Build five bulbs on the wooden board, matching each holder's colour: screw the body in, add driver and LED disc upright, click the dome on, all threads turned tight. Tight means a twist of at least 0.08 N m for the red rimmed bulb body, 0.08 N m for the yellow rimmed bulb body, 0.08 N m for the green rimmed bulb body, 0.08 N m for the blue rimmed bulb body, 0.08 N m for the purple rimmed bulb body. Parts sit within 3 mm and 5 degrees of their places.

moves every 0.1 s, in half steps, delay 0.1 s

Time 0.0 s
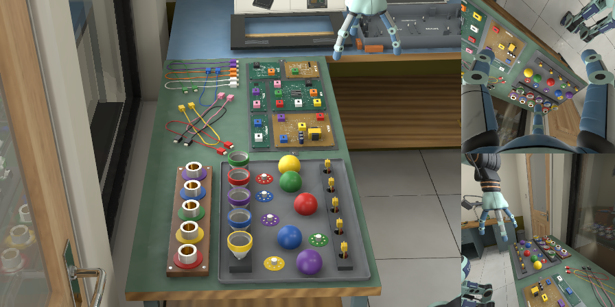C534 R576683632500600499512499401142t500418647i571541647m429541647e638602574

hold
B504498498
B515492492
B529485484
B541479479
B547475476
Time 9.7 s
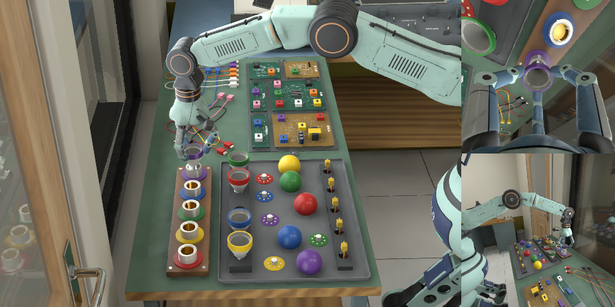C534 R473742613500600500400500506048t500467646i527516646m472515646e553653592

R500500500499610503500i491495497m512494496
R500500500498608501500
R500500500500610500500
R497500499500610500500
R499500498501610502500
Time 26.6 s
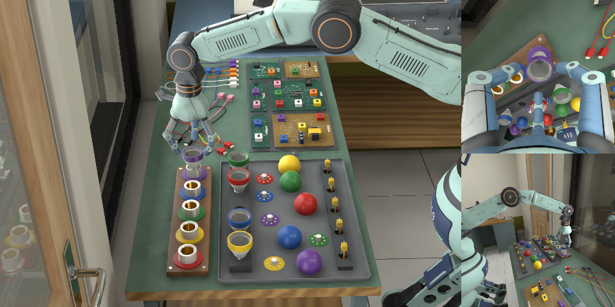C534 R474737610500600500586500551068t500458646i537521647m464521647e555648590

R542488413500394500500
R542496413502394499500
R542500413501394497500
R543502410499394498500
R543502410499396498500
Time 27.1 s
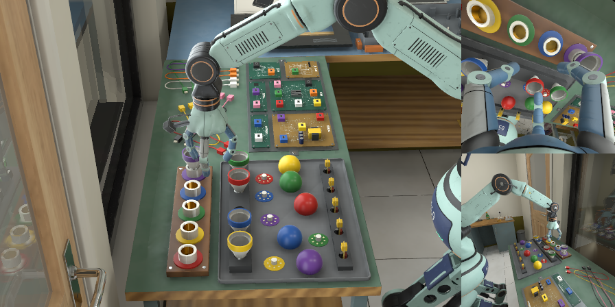C534 R487734584500600501494499600070t500457646i537522647m463522647e565630577

R542504413499396498500
R542508413499394498500
R540512414500394500500
R538518418500398500500
R527528443499416498500
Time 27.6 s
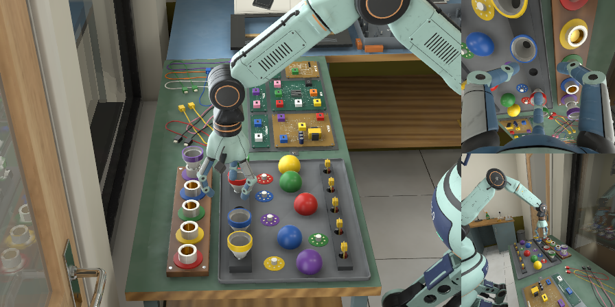C534 R497736563499600500418499557070t500457646i537522647m463522647e570624569

R513534471499438498500
R504522491499466498500
R502506499500490500500
hold
R500500500500500500500
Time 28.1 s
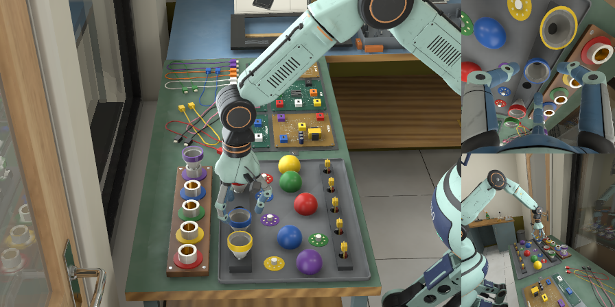C534 R501741554500600500401500511070t500457646i537522647m463522647e570625565

R498504501t500505500i496497500m504497500
R499516503
R501528502t500505500i496497500m504497500
R500528500t500505500i495498500m505497500
R500520500t500505500i495498500m505498500
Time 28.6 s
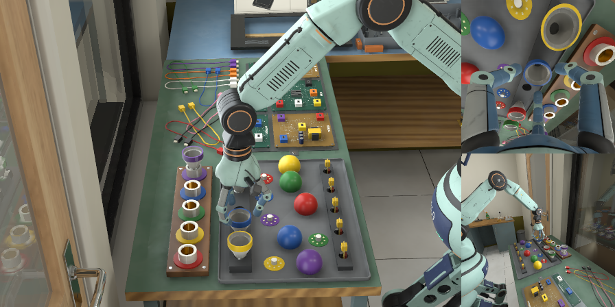C534 R501745555500600500401500511061t500462647i534519647m467519647e568627565

R500510500t500505500i495498500m505498500
Rt500505500i496497500m505497500
Rt500505500i496497500m504497500
Rt500499500i499499500m500499500
Rt500503498i495497498m505497498
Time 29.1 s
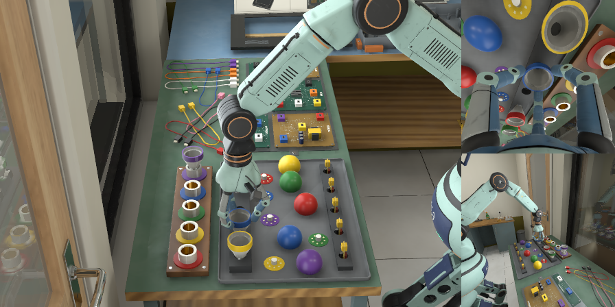C534 R501747555500600500401500511049t500467647i528516647m472517647e567628565

Rt500507498i491495497m509495497
R500496500t500511497i489494496m512493496
R500472500
R499450503500494500500i489494496m511493496
R488446516500458500500t500509497
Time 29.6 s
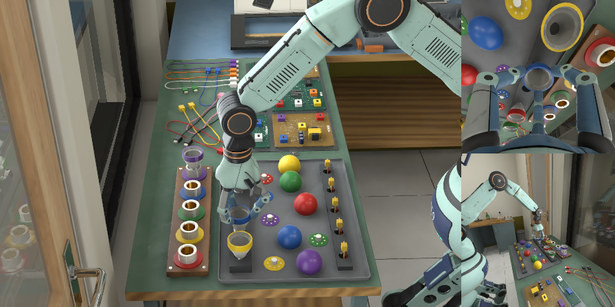C534 R501743555500600500401500510047t500469646i527516646m473516647e568627565

R477456532500420500500
R468468544501404497500
R465476551502400499500
R463482552500400500500
R463484552500400500500
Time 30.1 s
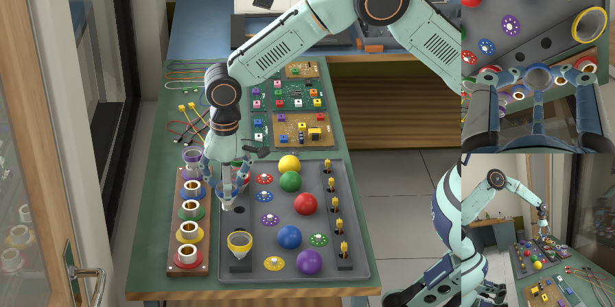C534 R494733565500600500422500438047t500469646i527516646m473516647e569625569

R461486553502400499500
R461488553503400501500
R461490553501400502500
R461488553500400500500
R463492552502400499500
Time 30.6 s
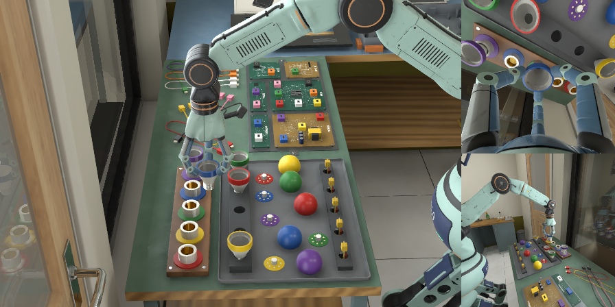C534 R483730580500600500505500400047t500469646i527516646m473516647e564632575

R462496554501400502500
R463506552501400502500
R467516547502404499500
R479524528502418499500
R493528508501440502500
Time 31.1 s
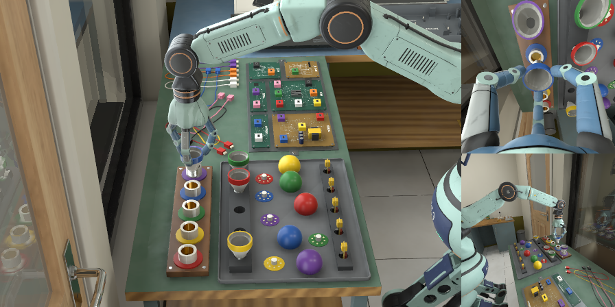C534 R473731593501600500583500444047t500469646i527516646m473516647e557643582

R500518500501468502500
R500504500500490500500
hold
hold
R499514498
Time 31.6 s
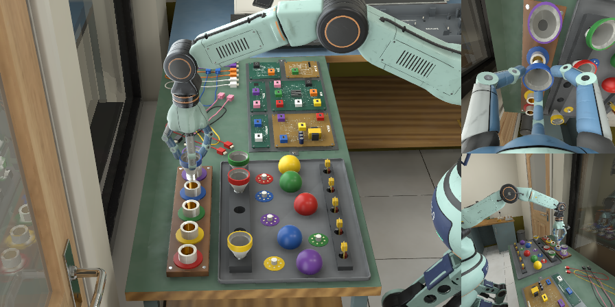C534 R473734594500600500593500463047t500469646i527516646m473516647e555645583

R497526499
R497528499
R500524500
R501518502
R499512503501504502500m511492496
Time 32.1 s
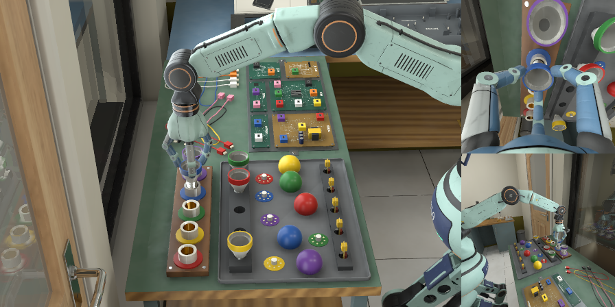C534 R473740593500600500593500462047t500469646i527516646m473516647e554648583

R498506501498528501500
R500502500498556501500
R500502500500582500500
R500500500500602500500
R500500500500608500500
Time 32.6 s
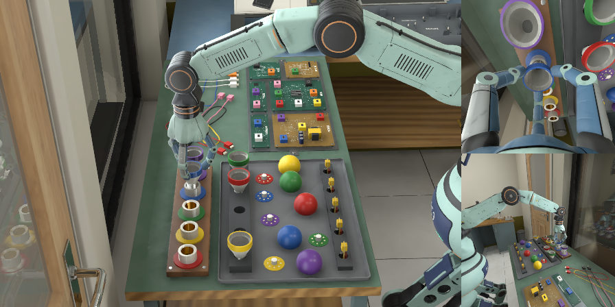C534 R473742594500600500564500423047t500469646i527516646m473516646e554648583

R500502500500610500500
R500502500500610500500
R500502500500610500500
R500502500500610500500
R500500500500610500500
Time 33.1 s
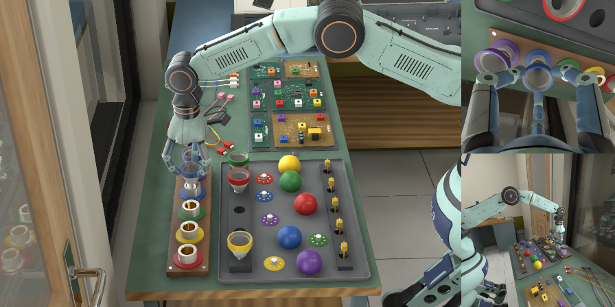C534 R473742594500600500465500406047t500469646i527516646m473516646e554648583

R500500500500608500500
R500502500500610500500
R500502500500610500500
R500500500500610500500
R500500500500610500500
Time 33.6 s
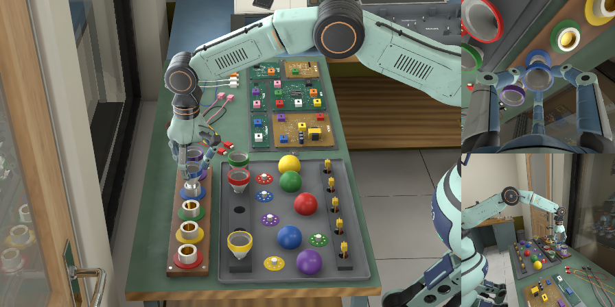C534 R473742594500600500400501493047t500469646i527516646m473516646e554649583

R500502500498610501500
R500502500498610501500
R500500500500610500500
R499500498500610500500i489495497m510491496
R499502498500610500500
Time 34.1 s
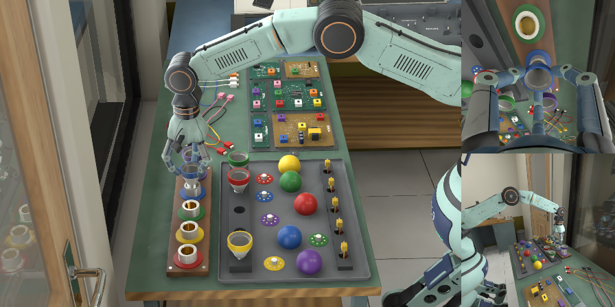C534 R473742594500600500435500576047t500469646i527516646m473516646e554649583

R500502500500608500500
R500500500501610502500
R500500500501610502500
R500502500498610501500
R498502501498610501500
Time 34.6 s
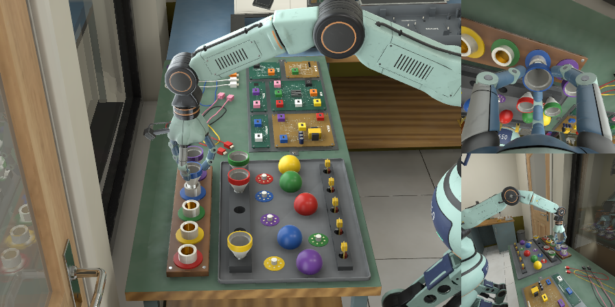C534 R473742594500600500533500594047t500469646i527516646m472516646e554648583

R497500499500610500500
R499500498500610500500
R500502500501606502500t500508498i490493497m512493496
R500502500501584502500
R499500498500556500500
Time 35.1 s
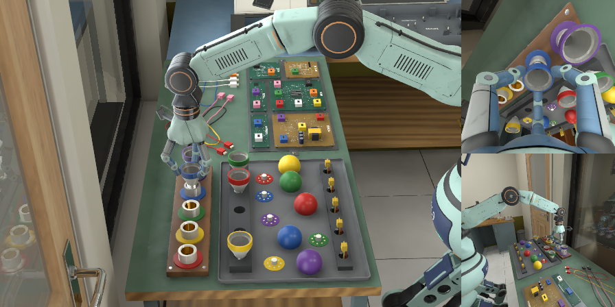C534 R473742594500600500598500522047t500469646i527516646m473516646e554649583

R498500501500528500500
hold
hold
Rt500506498i492495497m508493497
R500502500500492500500t500502499i497498499m503498499
R500502500500474500500t500499500i501501500m499501500
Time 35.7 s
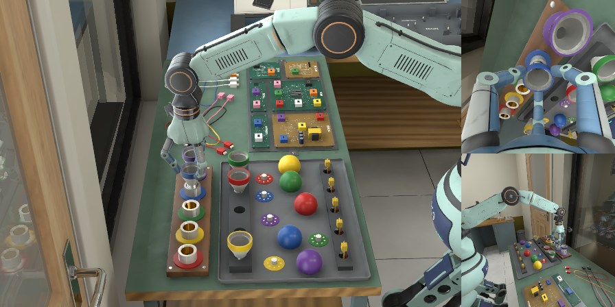C534 R473742594500600500600500504047t500469646i527516647m473516646e554649583

R500500500500454500500t500497500i503502500m498502500
R500500500500428500500t500496500i504502500m497502500
R500502500500408500500
R500500500500402500500m498501500
R500500500500398500500t500499500
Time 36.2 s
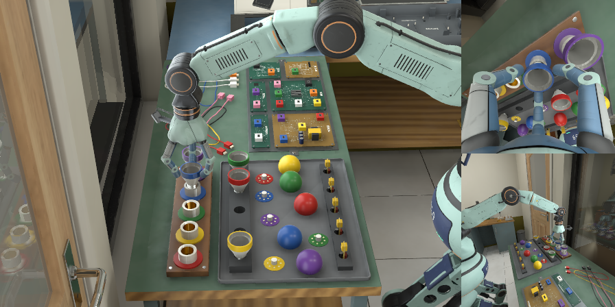C534 R473742594500600500584500554055t500464646i531518647m470518647e554648583

R500500500500398500500
R500500500500398500500
R500500500502398499500
R500500500502398499500
R500500500499398498500
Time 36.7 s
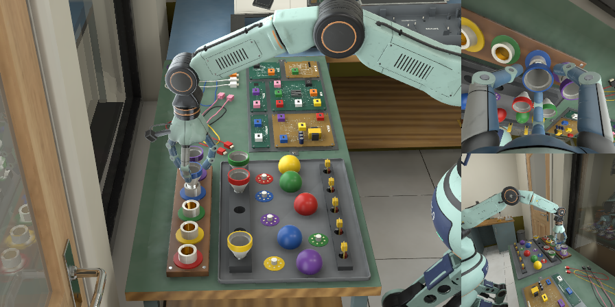C534 R473742594500600500493500600057t500463646i532518647m469519647e554648583

R500500500499400498500
R500500500500400500500
R500500500500398500500
R500500500500400500500
R500500500500398500500
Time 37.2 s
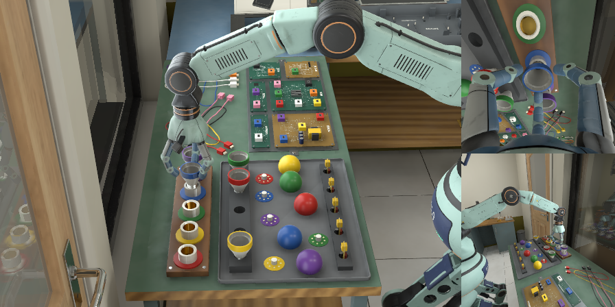C534 R473742594500600500414500551057t500463646i532518647m469519647e554649583

R500500500502400499500
R500500500502398499500
R500500500500400500500
R500500500500400500500
R500500500500398500500
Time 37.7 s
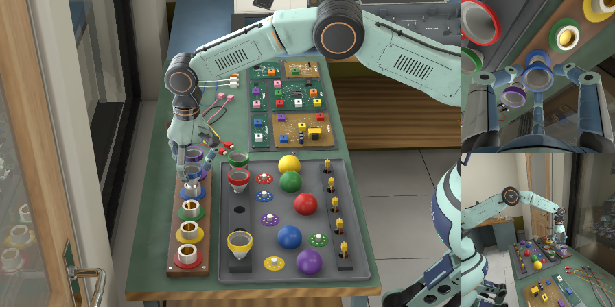C534 R473742594500600500405500468057t500463646i532518647m469519647e554649583

R500500500502398499500
R500500500502398499500
R500500500500398500500
R500500500500398500500
R500500500500400500500
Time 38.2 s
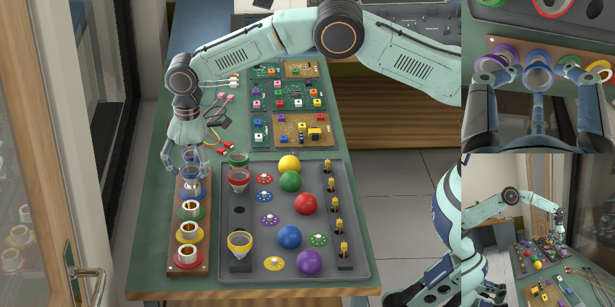C534 R473742594500600500473500404057t500463646i532518647m469519647e554648583

R500500500502398499500
R500500500502406499500
R500500500500442500500
R500500500500480500500
hold
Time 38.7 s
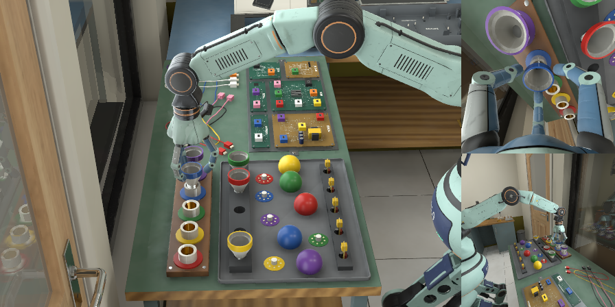C534 R473742594500600500553500415057t500463646i532518647m469519647e554648583

R500500500500500500500
hold
Rt500505500i495497500m504497500
R500500500500502500500
R500500500500506500500t500505500m504497500
R500500500500508500500t500505500m504497500
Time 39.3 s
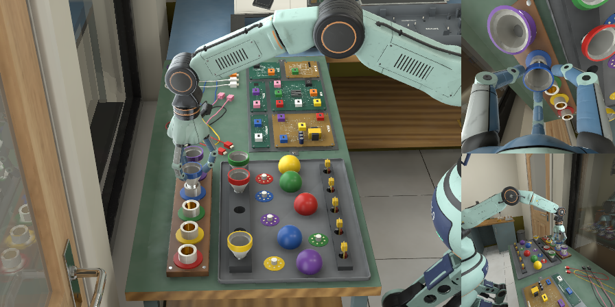C534 R473742594500600500552500415050t500468647i529516647m471517647e554648583

R500500500500512500500t500501500i497498499m502499499
R500502500500528500500t500504499i492496498m506496498
R500502500500548500500t500507497i488493496m510494496
R500500500500574500500t500509497i487493496m511493496
R500500500498598501500
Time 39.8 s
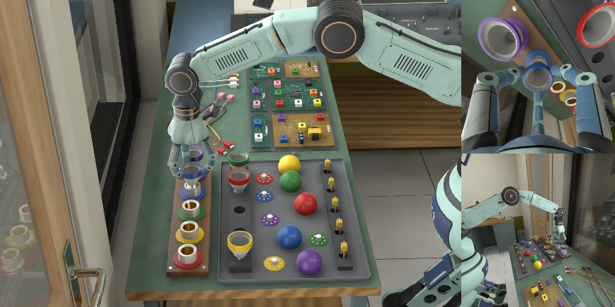C534 R473742594500600500525500403047t500469646i527516647m473516646e554649583

R499500498498608501500
R499500498500610500500
R500500500500610500500i489494496
R500500500500610500500
R500500500500608500500
